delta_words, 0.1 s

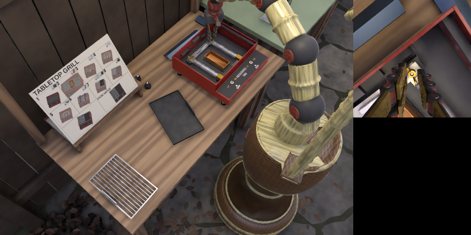R 185 1308 1263, 0 100 1, 97 0 24, 18. Base. Camera 2218, 0 87 50, 100 0 0

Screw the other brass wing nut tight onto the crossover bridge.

R right 0 close 18 B500500500
